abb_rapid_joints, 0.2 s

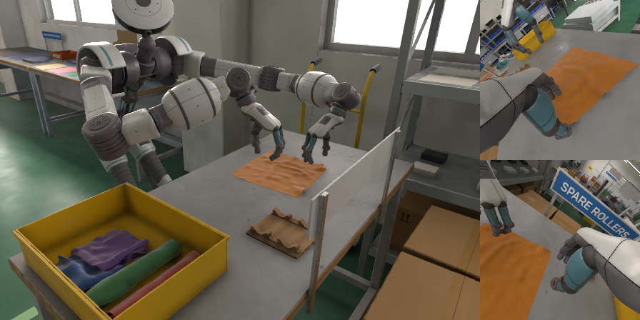R joints 104 32 -64 102 46 -91 59, 817 -48 993, 0 0 -100, 100 0 0, 50, tips 21 23 153, 30 93 155, 6 93 155. L joints 111 32 -76 53 114 -87 -83, 881 212 907, 0 1 -100, 22 98 1, 80, tips 21 -8 153, 30 -108 155, 6 -108 155. Torso joints 388. Base. Camera 1429 -954 1465, -57 71 -42, 78 63 1
T_ROB_R: MoveAbsJ [103.9,31.7,-64.5,101.8,45.7,-90.8,58.9], vmax, fine, tool0;
T_ROB_R: g_MoveTo 49.7;
T_ROB_R: Set_thumb [21.2,23.0,153.4];
T_ROB_R: Set_index [29.5,93.2,154.8];
T_ROB_R: Set_middle [5.9,93.0,154.6];
T_ROB_L: MoveAbsJ [110.6,32.1,-75.6,53.3,114.1,-87.3,-83.1], vmax, fine, tool0;
T_ROB_L: g_MoveTo 80.1;
T_ROB_L: Set_thumb [21.1,-7.6,153.4];
T_ROB_L: Set_index [30.0,-108.3,154.5];
T_ROB_L: Set_middle [5.8,-107.8,154.8];
Set_torso [387.6];
Set_base [0.0,0.0,0.0];

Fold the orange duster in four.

T_ROB_R: MoveAbsJ [103.9,31.7,-64.5,101.8,45.7,-90.9,58.9], vmax, fine, tool0;
T_ROB_R: g_MoveTo 49.9;
T_ROB_R: Set_thumb [21.4,23.0,153.4];
T_ROB_R: Set_index [29.5,93.3,154.8];
T_ROB_R: Set_middle [5.9,93.1,154.5];
T_ROB_L: MoveAbsJ [109.8,36.5,-74.7,60.6,113.4,-81.9,-73.2], vmax, fine, tool0;
T_ROB_L: Set_thumb [20.9,-7.6,153.4];
T_ROB_L: Set_index [30.0,-108.5,155.0];
T_ROB_L: Set_middle [5.8,-108.0,154.8];
Set_base [-0.1,0.0,0.0];
